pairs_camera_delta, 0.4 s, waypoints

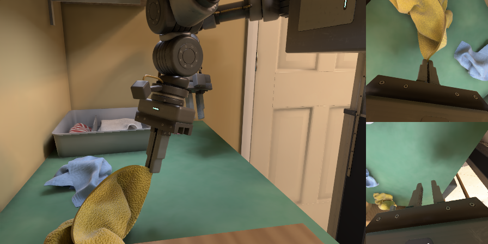R 40 -21 784, 12 99 -12, 83 -3 55, 23. L -57 82 504, -22 97 6, -72 -20 66, 2. Base. Camera 301, 0 -97 -24

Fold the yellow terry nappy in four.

R: position x=+10 y=+6 z=-4 rotation rx=-3.6 ry=+2.7 rz=-2.5 | L: position x=+65 y=-54 z=-1 rotation rx=+3.2 ry=+6.6 rz=-1.0 grip=-1 | base forward=+0 left=+0 turn_left=+0.0
